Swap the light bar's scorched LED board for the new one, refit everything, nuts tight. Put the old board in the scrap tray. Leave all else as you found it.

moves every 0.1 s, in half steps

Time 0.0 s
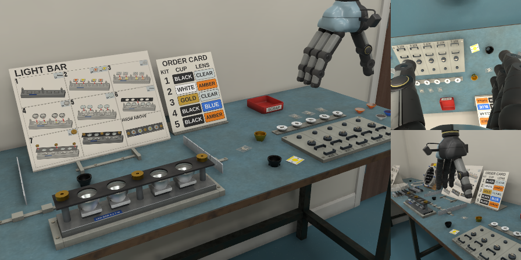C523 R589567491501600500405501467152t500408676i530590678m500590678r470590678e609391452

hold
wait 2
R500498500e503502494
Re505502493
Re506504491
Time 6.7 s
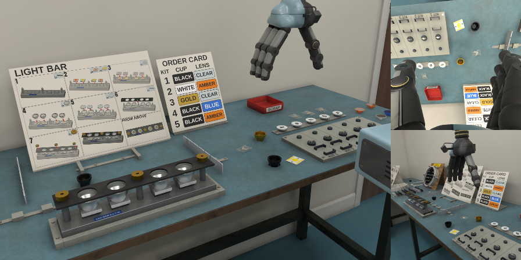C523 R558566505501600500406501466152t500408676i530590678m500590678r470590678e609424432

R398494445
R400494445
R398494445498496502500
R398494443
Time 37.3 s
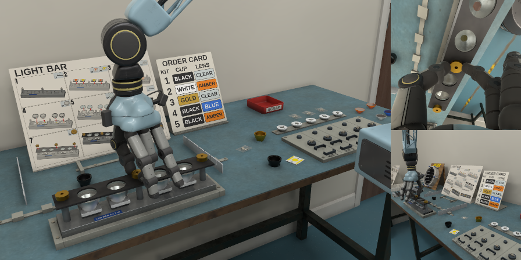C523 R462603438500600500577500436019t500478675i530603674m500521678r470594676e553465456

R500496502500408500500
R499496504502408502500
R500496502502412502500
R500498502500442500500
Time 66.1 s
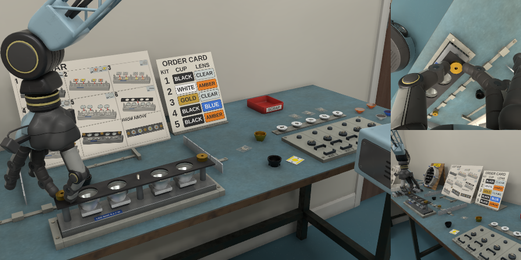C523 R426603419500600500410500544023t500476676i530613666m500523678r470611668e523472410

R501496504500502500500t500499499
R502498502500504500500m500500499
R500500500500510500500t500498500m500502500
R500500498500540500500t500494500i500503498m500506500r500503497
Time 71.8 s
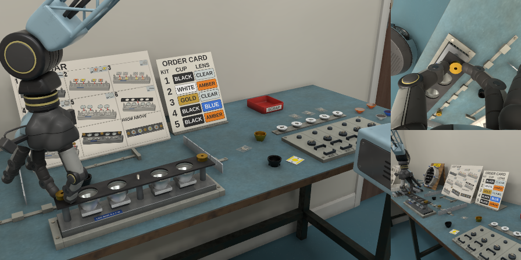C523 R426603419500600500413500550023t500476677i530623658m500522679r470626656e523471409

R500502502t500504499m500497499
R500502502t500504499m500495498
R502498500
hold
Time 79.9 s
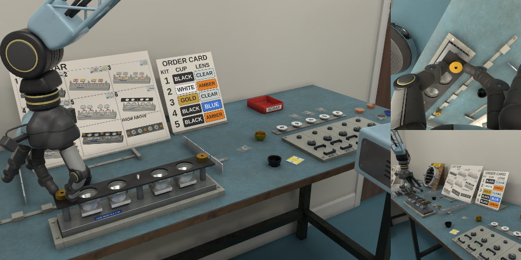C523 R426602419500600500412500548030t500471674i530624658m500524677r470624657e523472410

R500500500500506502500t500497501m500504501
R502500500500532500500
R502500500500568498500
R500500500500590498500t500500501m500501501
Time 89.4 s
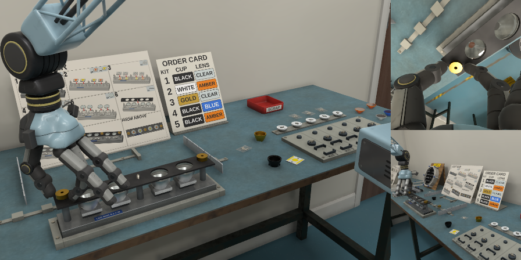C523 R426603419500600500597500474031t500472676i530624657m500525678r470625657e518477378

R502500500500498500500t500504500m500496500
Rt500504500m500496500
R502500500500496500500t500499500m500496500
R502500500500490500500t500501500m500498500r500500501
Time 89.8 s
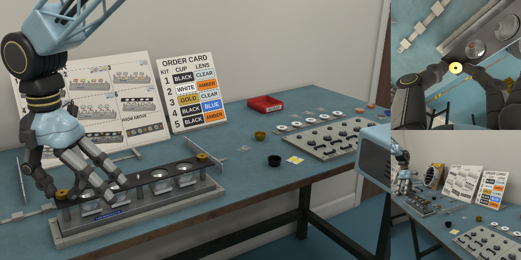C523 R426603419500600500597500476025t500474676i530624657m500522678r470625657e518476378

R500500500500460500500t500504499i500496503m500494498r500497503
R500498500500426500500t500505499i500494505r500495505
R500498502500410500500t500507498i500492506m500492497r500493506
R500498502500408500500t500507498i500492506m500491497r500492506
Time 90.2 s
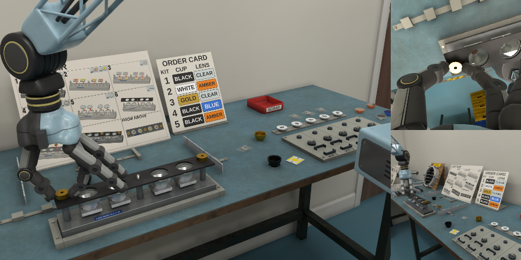C523 R427603419500600500598500522022t500476676i530619662m500521677r470621660e519475383

R500498500500408500500t500507498i500492506m500490497r500495504
R500498500500406502500t500507498i500493505m500489497r500493505
R500498500500404502500t500508498i500493505m500487496r500492505
R500498500500404502500t500508497i500493504m500485495
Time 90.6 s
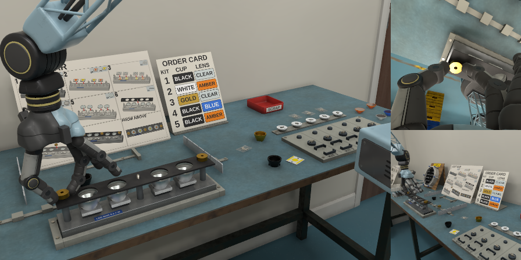C523 R427603419500600500560500580020t500477675i530610668m500520677r470612667e520473391

R500498500500404500500t500510497i500493504m500484494r500493504
R500498500500404500500i500494503m500483494r500492504
R500498500500404502500t500511496i500494503m500482493r500493504
R500496500498404502500t500512496i500495503m500481493r500493504
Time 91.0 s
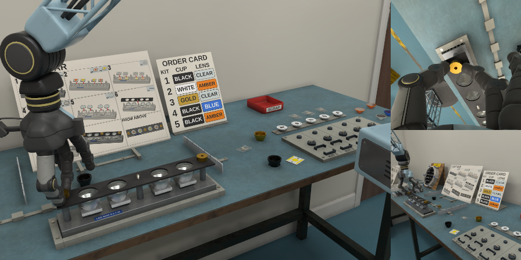C523 R427603420500600501492499600020t500477675i530602672m500520677r470603672e522471399

R500496500498404500500i500495503m500480492r500494503
R500498500500404500500i500495502r500495503
R500496500500404500500
R500496500500404500500
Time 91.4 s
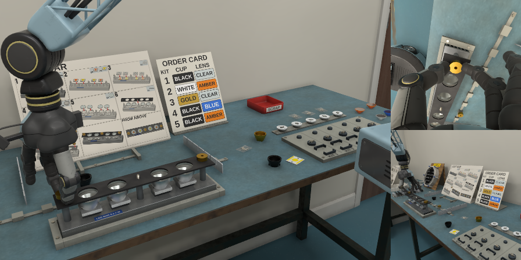C523 R426603420500600500428500569019t500477676i530596675m500520677r470597675e523471408

R500498500500404500500i500499501r500498501
R500496498498404502500
R500496498498404500500
R500496500500404500500
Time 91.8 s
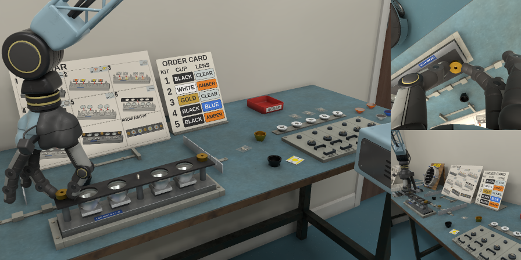C523 R426603420500600500400500504020t500477676i530595676m500520677r470595676e524473417

R500496500500406502500
R502496500500406502500
R502496500500408500500
R502496500500408500500
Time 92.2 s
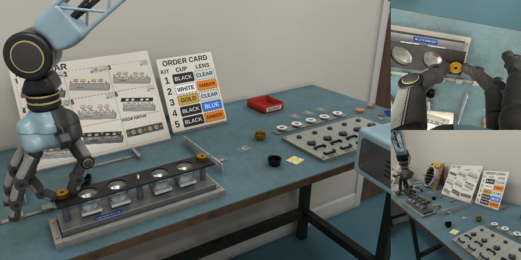C523 R426603420500600500422500438019t500477676i530595676m500520677r470595676e526475425

R502496500500408500500
R502496500500408500500
R502496500500408500500
R502496502500408502500
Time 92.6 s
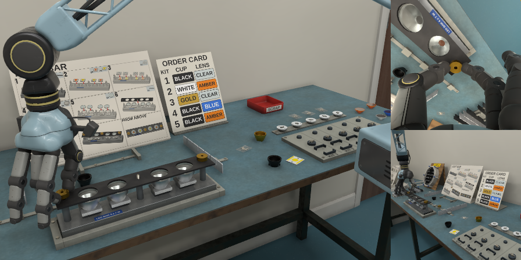C523 R426603419500600500479500402019t500477676i530595676m500520677r470595676e527478432

R502496502500408502500
R502496502500408500500
R502496502500410500500
R502496502500410502500
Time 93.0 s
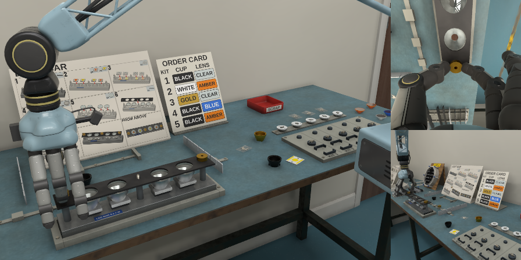C523 R426603419500600500546500411019t500477676i530595676m500520678r470595676e528482439

R502494502502412502500
R502496502502412502500
R501496504500412500500
R501496504500410500500e506546552
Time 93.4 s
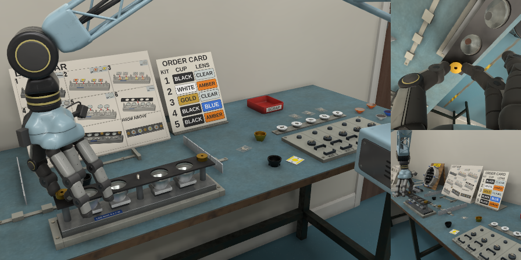C523 R426603419500600500591500459019t500477676i530595676m500520678r470595676e529486445

R499496504500408502500e510576577
R501494506500418502500e512584575
R499494504500452502500
R500496502
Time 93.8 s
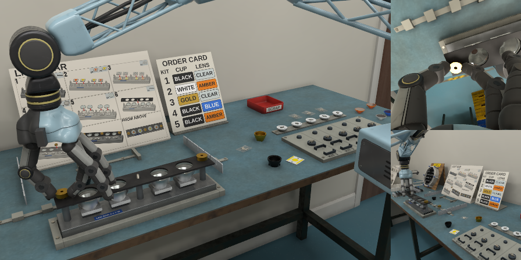C523 R426603420500600500599500514020t500477676i530595676m500520678r470595676e530500458

hold
hold
R500494502t500508497m500487495
Rt500502499m500497499
R500494502t500499500m500501500
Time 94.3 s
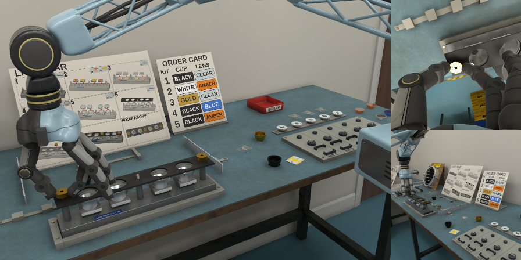C523 R426603420500600500599500514021t500477676i530595676m500521678r470595676e531500458

hold
R500498498500504500500t500498500
R501502496500512500500t500498500m500500499
R503502496500544498500t500496500m500503499e495460469
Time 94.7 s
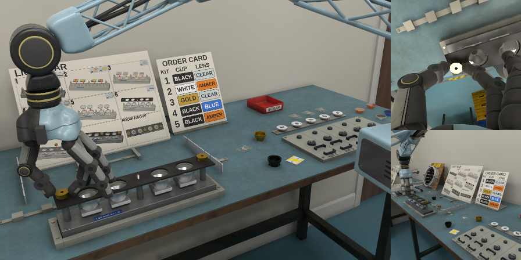C523 R426602420500600500599500510024t500476676i530595676m500523678r470595676e531500458

R503502496500576498500t500494500i500512494m500506500r500512494e490424436
R498496498500590500500t500494500i500517491r500518490e493426432
R500496502500590500500t500496500i500517490r500523486
R501498504500590500500i500515490r500515490
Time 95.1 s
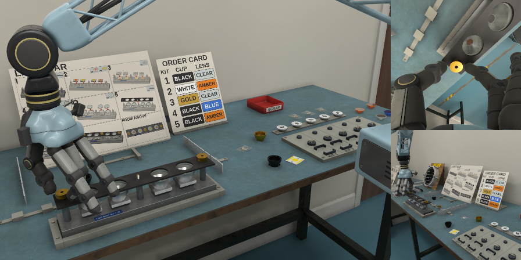C523 R426602420500600500587500451035t500470676i530610669m500528678r470612667e529487445

R502498500500590498500i500512490r500512491
R500498498500590498500i500510492
R500500498500588500500i500505495r500504496
R500500500500588500500
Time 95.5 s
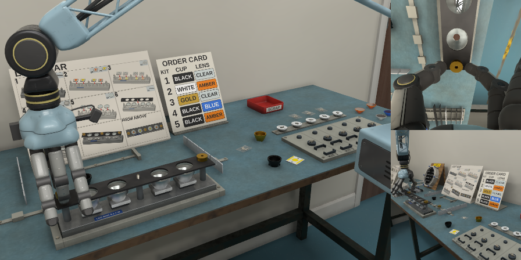C523 R426602420500600500537500407036t500469676i530621661m500528678r470623659e528482439

R502498500498590500500i500505496r500502498
R502500500498592500500i500503497
R502500500500592498500i500503497
R502498498500592498500i500505496
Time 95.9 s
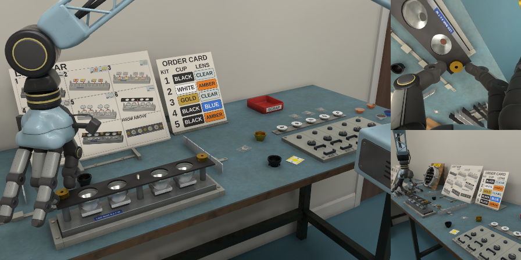C523 R426602420500600500470500405036t500469676i530620661m500528678r470625657e527478432

R500500498500592500500i500503497
R500498500500592500500
R502498500500592498500i500505496
R500500500500592498500i500503497e494492473
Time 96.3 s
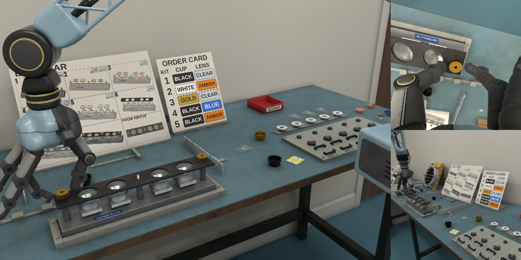C523 R426602420500600500416500446036t500469676i530619662m500528678r470625657e526474424

R500500500500592500500
R502500500500594500500i500505496
R502498498500594500500i500503497
R500498500500592500500
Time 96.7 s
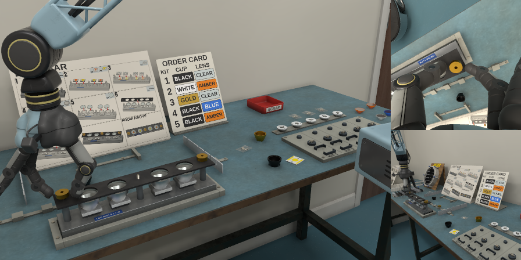C523 R426602419500600500401500514036t500469676i530621661m500528678r470625657e525472417

R500500500500594500500i500505496
R500500500500596500500i500503497
R500500498500596500500
R502500500500596500500i500505496
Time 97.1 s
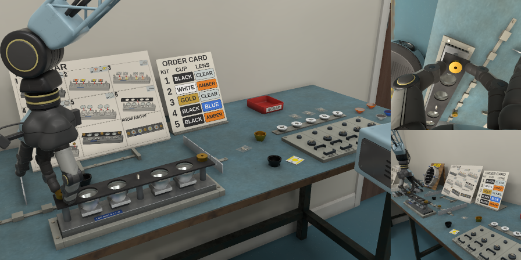C523 R426602419500600500435500576036t500469676i530619662m500528678r470625657e523471409

R502500500500598500500i500505496
R502498500500598500500
R502498500500596498500i500504496
R500500500500596498500i500502498
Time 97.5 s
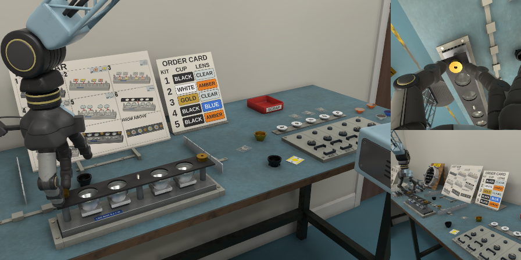C523 R427602420500600500502500600036t500469676i530623658m500528678r470625657e522471400

R500502498500596500500
R500500500500594500500
R502498500500594500500
R500500500500594500500
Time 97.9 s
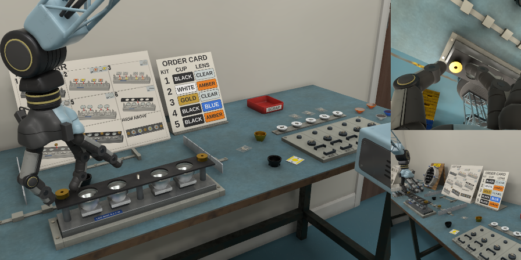C523 R426602420500600499568501574036t500469676i530625657m500528678r470625657e521472392

R500502500500592498500
R502500500500592498500
R502500500500592500500
R502498500502578500500
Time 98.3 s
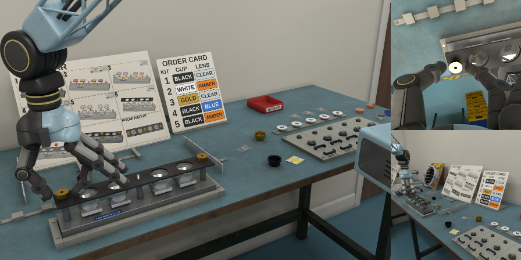C523 R427602419500600499599500513036t500469676i530625657m500528678r470625657e520474384

R500500500502542498500
hold
R500500500500500500500
hold
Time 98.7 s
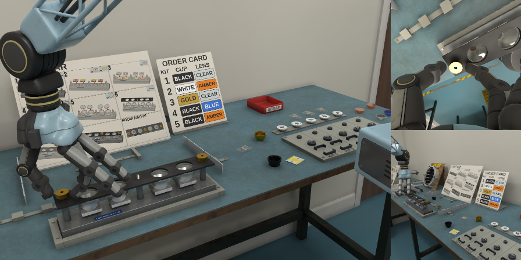C523 R426602419500600500600500494036t500469676i530625657m500528678r470625657e519475381

R502500500t500503500m500497500
Rt500505500m500495500
R500502500
R500502500t500505500m500495500
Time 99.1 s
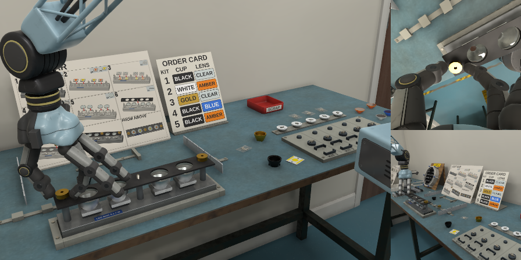C523 R426602419500600500600500494029t500473676i530625657m500525678r470625657e519475382

R500502500500498500500t500505500m500495500
R502500500t500501500m500499500
R502498500500498500500t500505498i500498502m500492497r500497502
R502500500500496500500t500510496i500493506m500485494r500493506
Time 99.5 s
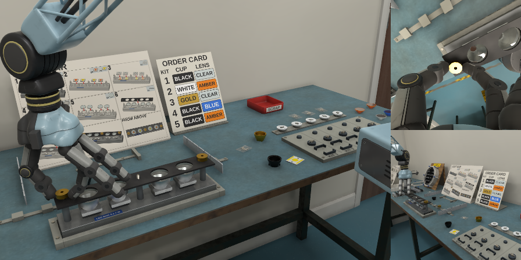C523 R427602419500600500600500495023t500475676i530624657m500522678r470624657e519475382

R500500500500482500500t500514495m500480492r500493506
R500498500500448500500i500492506m500482493r500492506
R500498500500418500500i500492506r500492506
R502496500500406502500i500492506m500482493r500492506
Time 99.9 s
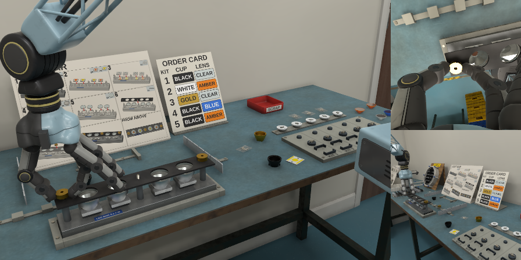C523 R426603419500600500595500530020t500477675i530615665m500520677r470615665e519474386

R502496500500406502500i500492505r500492505
R500496500500408500500i500492505r500492505
R500496500500408500500i500492505r500492505
R500496500498406500500i500492505r500492505
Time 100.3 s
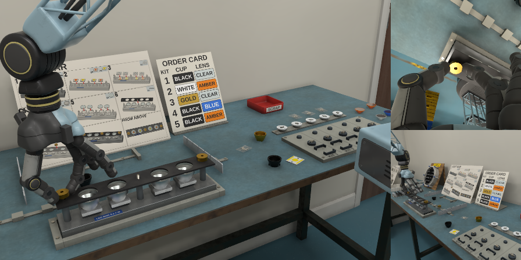C523 R426603419500600501553499585020t500477675i530606671m500520677r470605671e521472394

R502498500498404502500i500493504r500492504
R500500500500404502500
R500498500500402500500r500496502
R500498500500402500500i500498501r500496501
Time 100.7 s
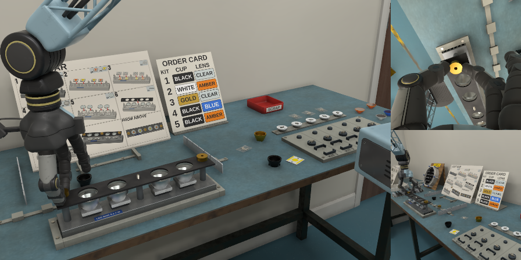C523 R426602420500600500483500599019t500477675i530599675m500520677r470597675e522471402

R500498500500404500500
R502498500500404502500
R500498500498402500500
R502498500498402500500
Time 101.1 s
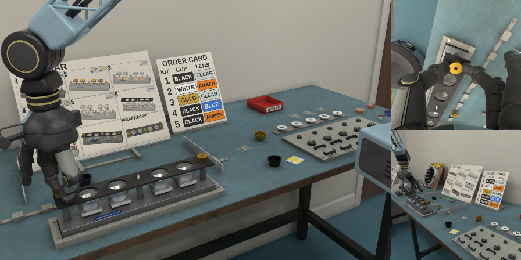C523 R426602420500600500422500562019t500477675i530598675m500520677r470594676e524472411

R500500500500404500500
R500498500500406502500
R500500500500408502500
R502500502500408500500
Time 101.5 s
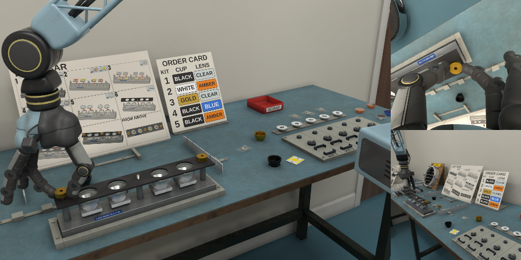C523 R426602420500600500400500496019t500477675i530598675m500520677r470594676e525473419

R502498500500408500500
R500498500500408500500
R500498500500406500500
R500500500500406500500
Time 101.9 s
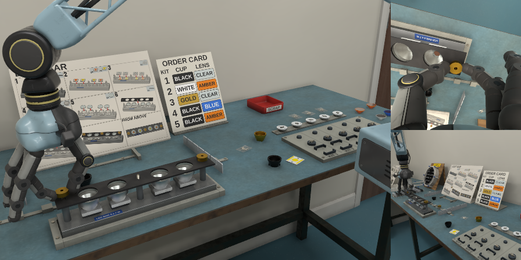C523 R426602419500600500426500432019t500477675i530598675m500520677r470594676e526476427

R502500502500408502500
R500498502500408502500
R500498502500408500500
R500500500500408500500
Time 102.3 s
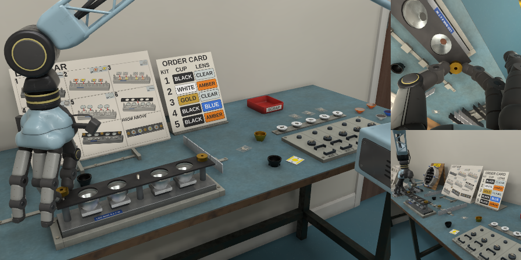C523 R426602420500600500487500401019t500477675i530598675m500520677r470594676e527479434

R502500500500408502500
R502498502500410502500
R500498500500410500500
R500500500500412500500
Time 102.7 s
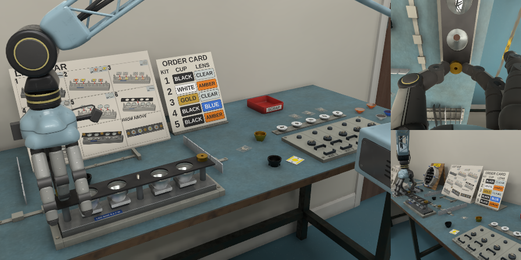C523 R426602420500600500553500415019t500477675i530598675m500520677r470594676e528483441

R500500500500412502500
R502500502502410502500
R500500500502410502500e505528533
R500500500500410500500e507554554
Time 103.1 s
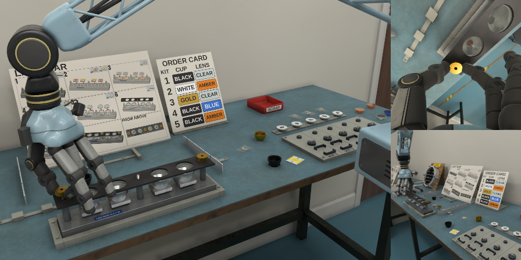C523 R426602420500600501594500466019t500477675i530598675m500520677r470594676e529488447

R502500500500408500500e506584572
R501498504500432500500e510572560
R500494502500470502500
R500492498
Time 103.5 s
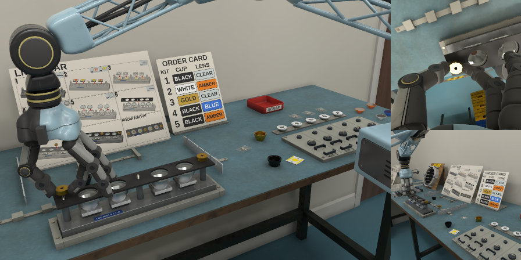C523 R426602420500600500599500514019t500477675i530598675m500520677r470594676e531500458

hold
hold
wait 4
R500500498
hold
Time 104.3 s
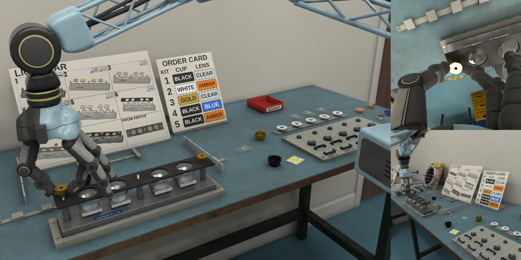C523 R426601420500600500599500514019t500477675i530598675m500520677r470594676e531500458

hold
R500496500500502500500
R500482502500512500500
R499470504500528500500
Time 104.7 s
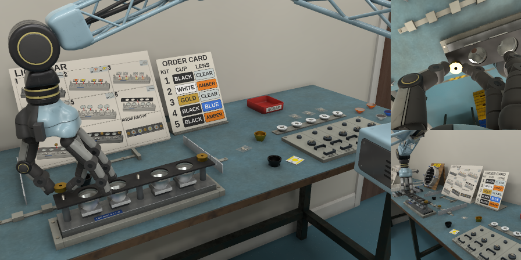C523 R426599420499600500600501507019t500477675i530598675m500520677r470594676e531499458

R501472508500554498500
R500482512498576498500e502478490
R498492514498586500500e500462476
R497498516500588500500e499458467
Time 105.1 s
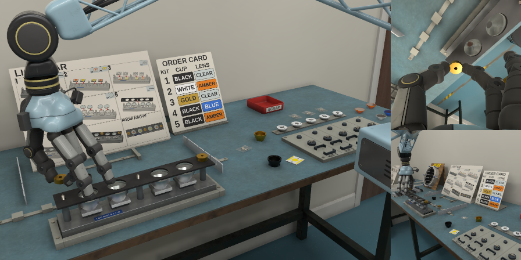C523 R426596423500600500588500453019t500477675i530598675m500520677r470594676e532493454

R498496514500588498500e499468471
R497498516500588498500e497478479
R497500516500590500500e499480484
R500498514500590500500e499482484
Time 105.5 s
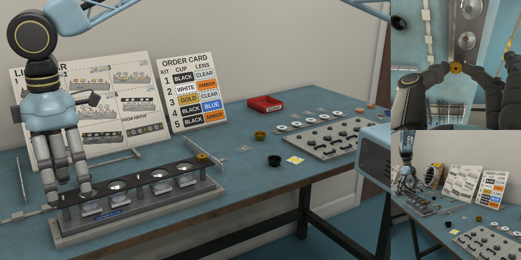C523 R425596426500600500540500408019t500477675i530598675m500520677r470594676e531487449

R500498514500592498500
R497500516500592498500
R497498516500592500500
R499498516500592500500
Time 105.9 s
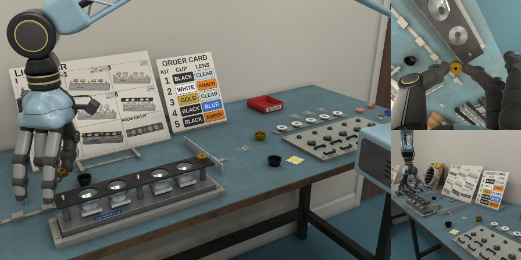C523 R425596429500600500472500404019t500477675i530598675m500520677r470594676e530483445

R499500516500592500500
R498500514500592500500
R498500514500594500500e495490481
R497498516500594498500
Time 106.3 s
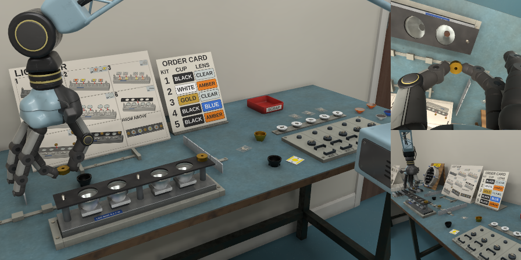C523 R424596432500600500416500445019t500477675i530598675m500520677r470594676e529480440

R497498516498592500500
R498498514500592500500
R500498514500592500500
R498500514500592500500
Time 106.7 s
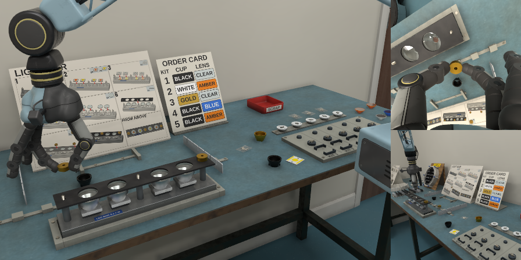C523 R424596435500600500401500511019t500477675i530598675m500520677r470594676e528477434

R497502516500592500500
R499500516500594500500
R499500516500596500500
R497500516500596500500e493498481
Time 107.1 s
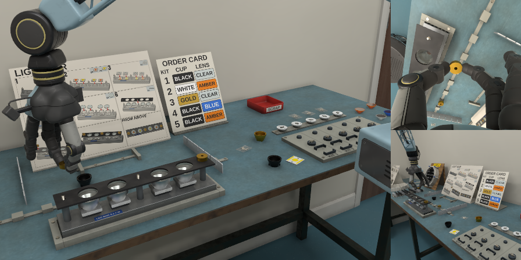C523 R423596439500600500432500574019t500477675i530598675m500520677r470594676e526476428

R498502514500596500500
R499504516500598500500
R497504516500598500500
R497504516500596500500
